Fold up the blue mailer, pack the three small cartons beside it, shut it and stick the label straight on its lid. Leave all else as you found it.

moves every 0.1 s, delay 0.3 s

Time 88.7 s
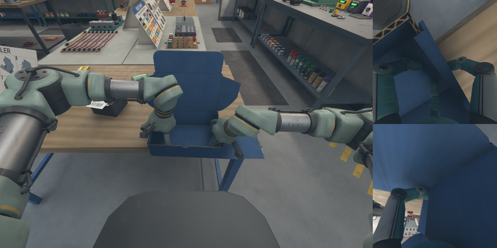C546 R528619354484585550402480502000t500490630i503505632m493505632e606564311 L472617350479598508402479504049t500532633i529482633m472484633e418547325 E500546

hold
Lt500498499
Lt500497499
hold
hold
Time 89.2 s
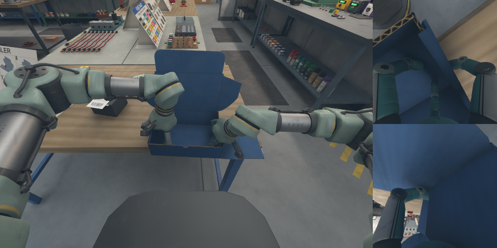C546 R528619354484585550402480502000t500490630i503505632m493505632e606564311 L473615350480598508402479504049t500534634i527484633m472484633e418546325 E500546

L500499500t500499500i496503500m504502500
hold
L499500500i496503500m504503500
L498501500i495503500m504503500
L497502500i495503500m504503500
L497502500i495503500m504502500
L497502500i495503500m505502500
L497501500i495503500m505502500
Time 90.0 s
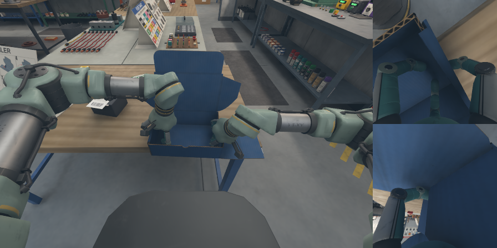C546 R528619354484585550402480502000t500490630i503505632m493505632e606564311 L472615350480598508402479504042t500534634i523487633m477487633e418546325 E500546

L496501500i495503500m504502500
L496501500i495503500m504503500
L496502500i495503500m504503500
L497502500i495503500m504503500
L498502500i495503500m505502500
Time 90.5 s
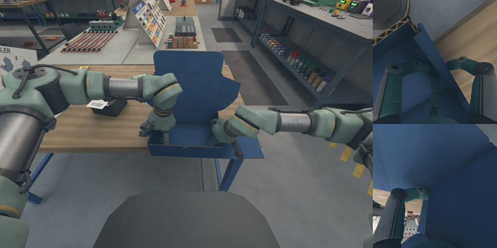C546 R528619354484585550402480502000t500490630i503505632m493505632e606564311 L471616350479598508402479504031t500532634i516491633m483490633e417546325 E500546

L498502500i495503500m505502500
Li495503500m505502500
L499502499i495503500m504503500
L500502499i496502499m504503500
L500502499m505503500
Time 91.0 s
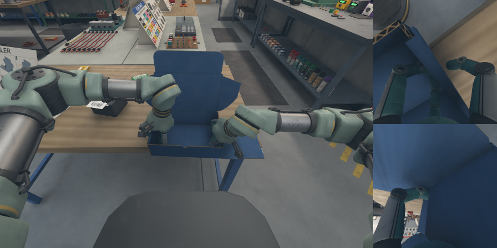C546 R528619354484585550402480502000t500490630i503505632m493505632e606564311 L470617350479598508402479505021t500532634i509495633m489493633e416547325 E500546

L500502500t500499499i497501497m503501497
L500502500t500495498i492504494m507503494
L500503500t500496499i498500499m504502499
L499503500
L499503500
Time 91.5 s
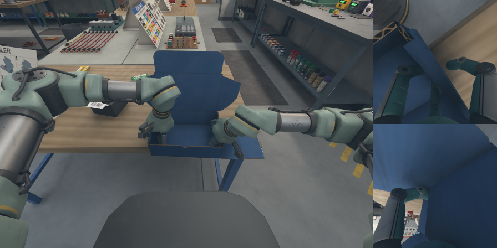C546 R528619354484585550402480502000t500490630i503505632m493505632e606564311 L470618350479598508402479504015t500532634i506498634m493496634e416548325 E500546

L499503500
hold
L500502499t500502501m502501499
Lt500501500i492503494m507504494
Lt500496498i488506489m511506489
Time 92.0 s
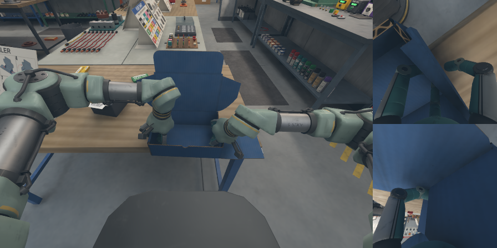C546 R528619354484585550402480502000t500490630i503505632m493505632e606564311 L470619350479598508402479505012t500528633i507498634m494497634e416548325 E500546

Lt500491496i484507486m515508486
Lt500492497i485506487m514507488
Lt500496498
hold
Rt500509494i488490487m515490487 L499499500499500500500m514505489
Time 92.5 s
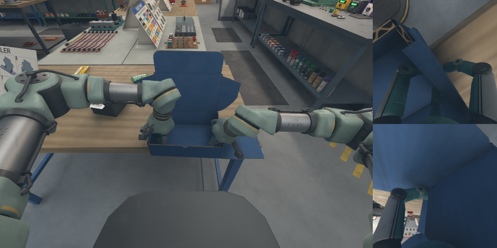C546 R528619354484585550402480502000t500490630i503505632m493505633e606564311 L470620350480598508402479505008t500525631i505501632m495500631e416549325 E500546

R501510500t500503498i496497496m506496496 L498495501498500500500t500499499i494500494m506500494
R501509500t500499500i501501500m499500500 L498491502496500500500t500504502i510491500m490491500
R501508501t500498500i502501500m499501500 L499491502t500507503i517487501m483487501
R501507501t500496500i504502500m498501500 L501494501t500507503i521485502m479486502
R501505501501501499500t500496500i505502500m498502499 L503498500m484490502
R500503500500501499500t500486503i518508502m490506500 L504499500
R500500500497501499500t500481504i528512502m483510500 L505500499
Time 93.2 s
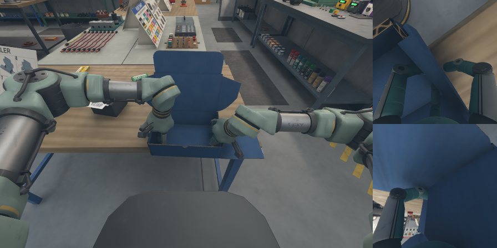C546 R528619354484585550402480502003t500489630i503506632m491506633e606564311 L470618350480598506402479505020t500528633i512494631m489494631e416548325 E500546

R499496499495500499500t500477511i542519512m477513510 L505500499t500500499
R500493498493500498500t500465516i545521515m480511513 L504501498t500499498
R500489496491500498500t500468513i540517512m487507511 L503502499
R500482495490500498500i536513508m493503506 L502504499
R500473494490500499500t500482503i532510504 L502505500
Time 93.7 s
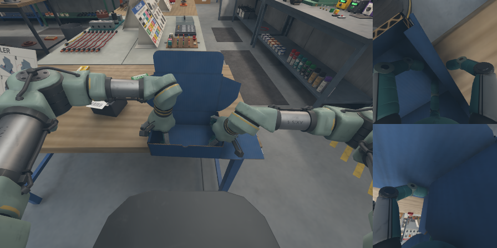C546 R528618354485586549402481503029t500475631i515513630m479512633e605563311 L471618350480598505402479505047t500532634i527484633m473484633e418548325 E500546

R500459494491499500500i527506502 L502505499
R500446493492498501500t500511500i510500501 L501506499
R503440489491497504500t500514500i483492502e507465496 L500506499e502506502
R507444484490496507500i475491501 L500507499i500498502
R511455477487493512500i478492500 Lt500498500i500497503
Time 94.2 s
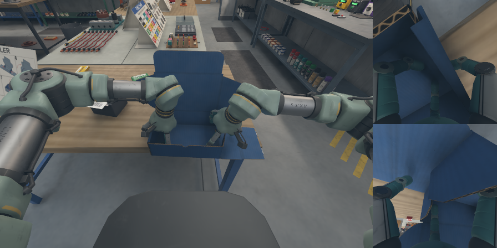C546 R528610353486592537402483506099t500441647i562532646m461522647e604556312 L472619350480598505402479505048t500533633i528485631m473484632e418548325 E500546

R512468471485489517500t500502500
R510479466482486520500 Lm500498501
R507486464482484521500 Lt500497499i500496504
R504490468484485519500 Li500495504
R502492476487488515500 Lt500496499
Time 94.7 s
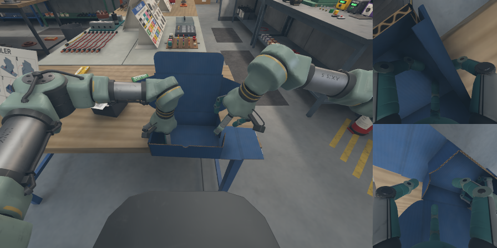C546 R531591347474594523404473502075t500455647i540523647m461522647e610548308 L473620350480598505402480505047t500533633i527486631m472485632e419550326 E500546

R501495485 Li501494505m501497502
R500497492496496505500
Li501493505
Lt500496498i501493505m501496502
Li501492505
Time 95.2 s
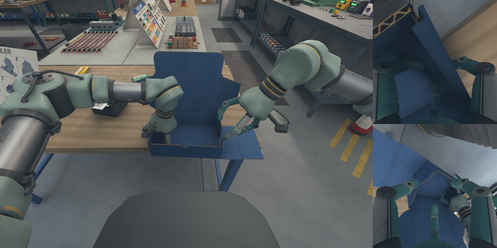C546 R532587335453588499412453494073t500455647i539522647m461522647e618553301 L472620350480598504402480505047t500533633i527486631m472485632e418550326 E500546

hold
Lt500496499i501492506
hold
Li501491506
R499499500 Lt500496499i502491506
Lm500497502
Li502490506
Lt500496500i503490506
hold
Lm499497502
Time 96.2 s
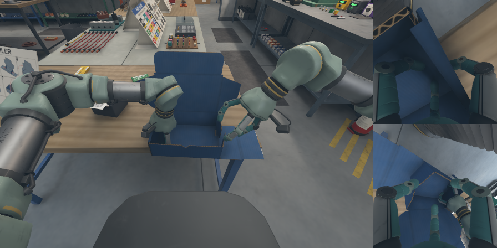C546 R532587334450587496414450493073t500455647i539522647m461522647e619554301 L472620350481598504402481506047t500532633i527485632m473484633e418550326 E500546

Li503489506m499497501
R500503500
R499508501499499500500
R499517502499498500500 Lt500497499i504489506
R497527504500496500500 Lm499498501
R493531506500492500500
R487527508500485500500 Lt500498500
R479518509500478500500 Li505488506m498498501
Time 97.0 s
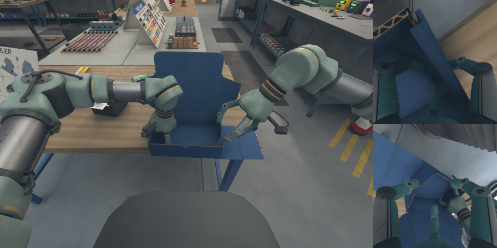C546 R532589335450587496414450492073t500455647i539522647m461522647e618555301 L472620350481598504402480506046t500531634i527485632m473483633e418550326 E500546

R472509507500472500500
R467503503500468500500
R466501496500466500500
R467500489501465500500 Lm498499501
R469500482501465500500 Lt500499500i506487506
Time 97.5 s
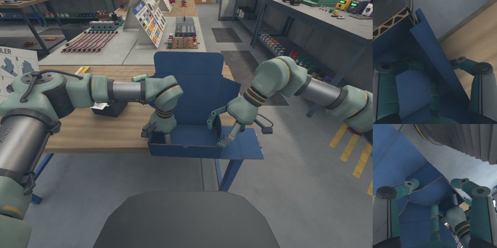C546 R525598337452586484418450472073t500455647i539522647m461522647e612559307 L472620350481598504402480506047t500532635i527485632m473484633e418550326 E500546

R473500476501467500500
R477500472500470500500
R483500472500475500500
R488499476500482500500t500501500 Li507486506
R494499486
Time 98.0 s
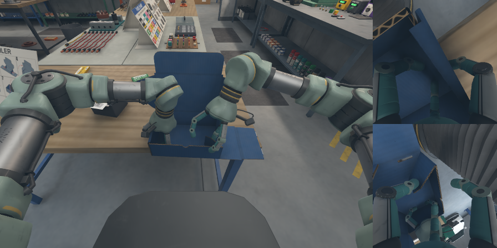C546 R514599332464587465439450439073t500455647i539522647m461522647e597556317 L472620350481598504402480506047t500532635i527485632m473484633e418549326 E500546

R499499498500498500500
R503495508499504500500 Lt500499499
R506487516499508500500t500502500 Li508486506
R508478517500509500500
R509469513500508500500 Lt500499500m498500501
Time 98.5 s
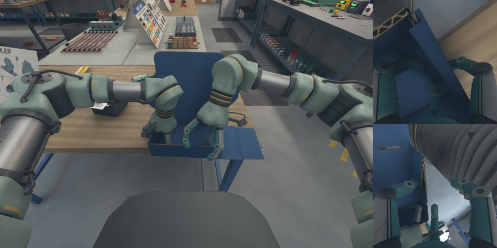C546 R510599325472587459451450428073t500455647i539522647m461522647e591554321 L472620350481598504402480506047t500532635i527485632m473484633e419549326 E500546

R517468507501511500500 Li508485507
R529474501502517501500 Lm497500501
R545483498503525501500t500499500
R557491495503531502500 Lt500500499i509485507
R564495494503535502500 Lt500500499
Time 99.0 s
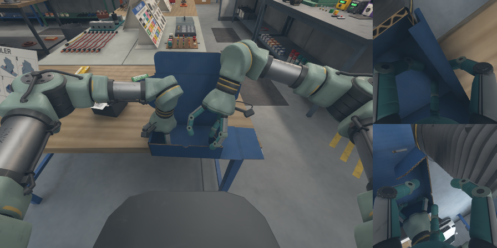C546 R514590330467587463443450435072t500457647i539522647m461522647e593550319 L472620350481598504402481506047t500532635i527485632m473484633e419550325 E500546

R567497493503537502500 Lt500500499
R567500493504536502500 Lt500499500i509484507m499499501
R565503493503535501500
R561513493503529501500 Li510484507
R555526495502521501500
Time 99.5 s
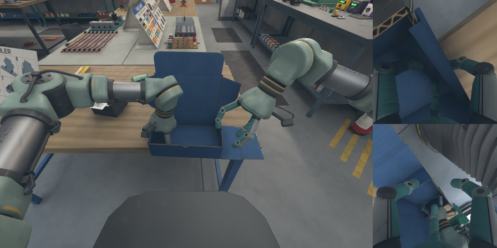C546 R535587329454587484422451461073t500456647i539522647m461522647e616551303 L472620350481598504402480506048t500533634i527485632m472484633e418550326 E500546

R548541496501513500500 Lt500500501i510483507
R542552497500506500500
R533556497
R524555498 Lt500499499m500499500
R514548499 Li511483507
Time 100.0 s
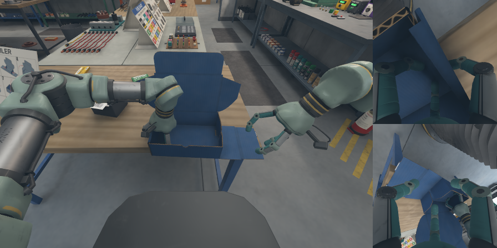C546 R557595328450586502414451486073t500456647i539522647m461522647e634555279 L472620351481598504402480506048t500533635i527485632m472484633e418550326 E500546

R507538499 Li511482507
R502525499
R500513499 Lm500499501
hold
R499501500
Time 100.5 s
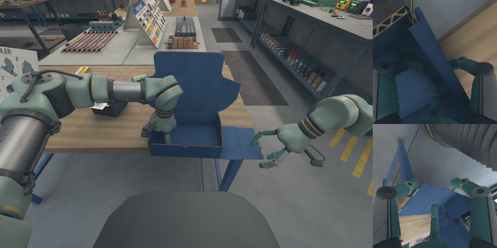C546 R565614328450586502414450487073t500456647i539522647m461522647e637560271 L472620351481598504402480506048t500532635i527485632m472484632e418550326 E500546

Lt500499500
Li511481507
hold
R498499499
R496499500 Li512481507
R491499500
R485498500
R482493500501500502500
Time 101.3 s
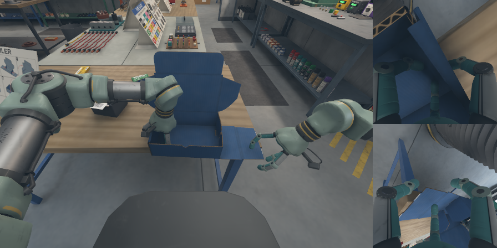C546 R565617327450587503414451487073t500456647i539522647m461522647e637562270 L472620351481598504402480506048t500532635i527485632m472484633e418550326 E500546

R484484501503500504500
R488473502505500508500 Li512480507
R491461504507500511500 Lm500500501
R493454506508501514500
R492450509509501516500 Lm499500500
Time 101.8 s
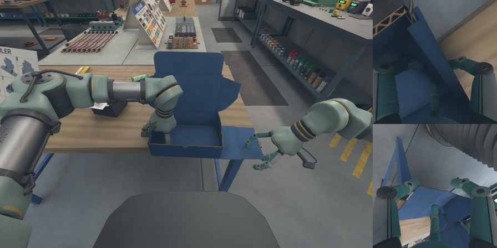C546 R560615328449586503415450487073t500455647i539522647m461522647e636562273 L472620351481598504402480506048t500532635i528484632m473484633e418550326 E500546

R489450512509501517500t500501500e505491491
R484451514510502517500 Li512481508
R479453516510502517500 Li512482508m500500499
R474456516510502517500 Lm501500500
R470460517510503518500t500502499 Li512483508
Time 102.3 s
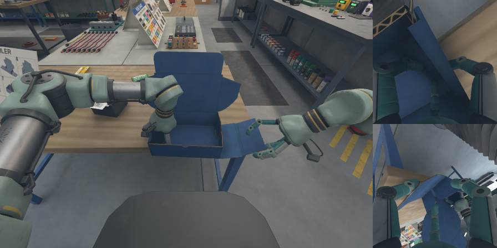C546 R556599330435575512424437482074t500455647i539522647m461522647e638559268 L472619351481598504402480506048t500532635i527483632m472484633e418550326 E500546

R465464517510503518500
R461469516509504519500
R457474514509504519500 Li512484508
R454481512508504519500
R453490509507504520500
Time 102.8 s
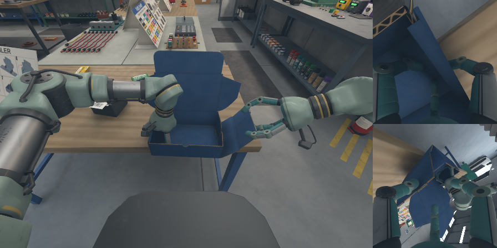C546 R548583336422559522437426476073t500455646i539522647m461522647e637559270 L472619351481598504402481506048t500532635i527483632m473484633e418549326 E500546

R454499506505503521500t500501501
R456507504503502521500 Li512485508
R463511502502501519500
R471512501501500516500
R480510501501500511500t500499500
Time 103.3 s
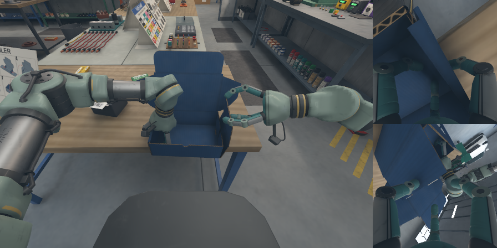C546 R529575342411533532458415470072t500457646i539522647m461522647e633566277 L472619351481598504402481506048t500532635i527483632m473484633e418549326 E500546

Li512485508
R493503500500500503500 Li512486508
hold
Rt500498500
hold
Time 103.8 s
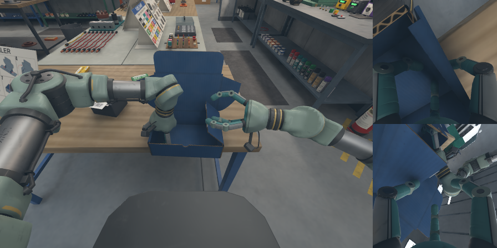C546 R519578343407514533475409468072t500457647i539522647m461522647e628577280 L472619351481598504402481506048t500532635i527483632m473484633e418549326 E500546

hold
R504501500499500501500t500505493i493496491m508496490 Lt500498499
R511503500498500502500t500510490i490494487m511494486 Li512487508
R523507501496500503500t500511489i492496492m508496492
R533511501494500504500t500508497i494497499m505497500
R537514503492499505500t500509497i487493496m512493497
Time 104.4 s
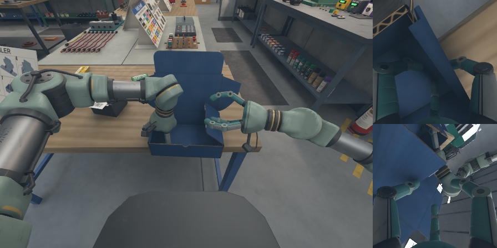C546 R518578343406513533476408468069t500458645i537521645m463521645e628578280 L472619351481598504402481506048t500532635i528483632m473484633e418549326 E500546

R535518504489499505500t500513495i479488490m520488490
R523524507486499504500t500512493i480488488m520489488
R510531510482500502500t500507494i487489486m511494487 Li512488509
R497533512481500497500t500498502i506501502m493504503
R490531511481500491500t500487503i521511507m482510506
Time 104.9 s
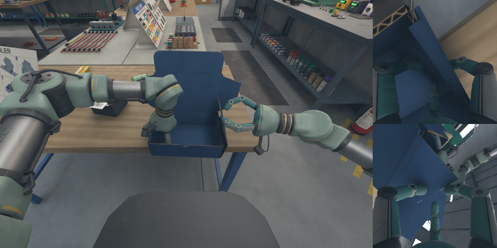C546 R530582344406511531481405476031t500476634i520515635m481511634e631582272 L472619351481598504402481506048t500532635i527483632m473484633e418549326 E500546

R487523508485499481500t500486504i526514509m482511508
R486515504489497472500i522512504 Li512488508
R487509502493496466500i516508501
R488507501495496462500i509504501
R489507501495497461500 Lt500497499
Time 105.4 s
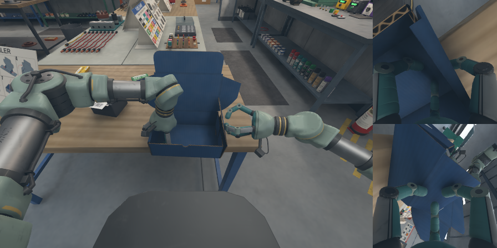C546 R530595347406523527476403498038t500472633i524514632m478513632e629582276 L472619351481598504402481506048t500533635i527484632m473484633e418549326 E500546

R490508501495497460500i502499502
R490511501495498459500t500500499i501498502
R491513501495498459500i499496502
R492515501495498459500i498495501
R493517501495498459500i496494501
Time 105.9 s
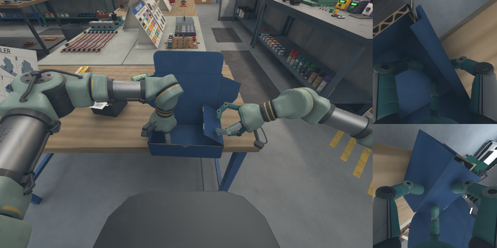C546 R527599348425564518435424503054t500468633i535522632m473516633e624565292 L472619351481598504402481505048t500533635i527484632m473484633e418549326 E500546

R494519501495499459500t500500501i495495501
R494521501496499459500i495495500 Li513488508
R496523500496500460500i496495500e428463540 Lt500497499
R497523500497500461500i496495500e425469535
R499519499498500467500i497495500
